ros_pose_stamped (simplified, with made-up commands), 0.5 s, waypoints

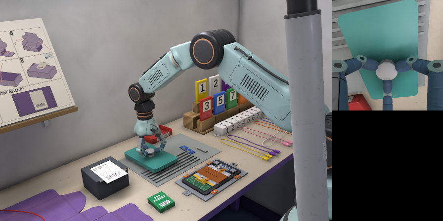R 571 63 837, -5 -1 -100, 66 75 -4, 33, tips 0 -27 131, 20 12 129, -20 12 129. Base. Camera -254 700 1426, 69 -62 -37, -68 -73 -5
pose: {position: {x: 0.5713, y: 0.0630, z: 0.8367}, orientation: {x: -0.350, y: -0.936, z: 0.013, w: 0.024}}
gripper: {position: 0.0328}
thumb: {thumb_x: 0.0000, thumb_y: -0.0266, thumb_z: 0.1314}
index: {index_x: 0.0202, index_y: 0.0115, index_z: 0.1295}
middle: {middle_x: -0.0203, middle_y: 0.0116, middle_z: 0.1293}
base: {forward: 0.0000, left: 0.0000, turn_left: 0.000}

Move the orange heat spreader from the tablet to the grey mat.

pose: {position: {x: 0.5216, y: 0.0518, z: 0.8620}, orientation: {x: -0.277, y: -0.961, z: 0.009, w: 0.020}}
gripper: {position: 0.0471}
thumb: {thumb_x: 0.0000, thumb_y: -0.0324, thumb_z: 0.1331}
index: {index_x: 0.0278, index_y: 0.0157, index_z: 0.1326}
middle: {middle_x: -0.0273, middle_y: 0.0163, middle_z: 0.1326}
base: {forward: -0.0005, left: 0.0003, turn_left: 0.000}
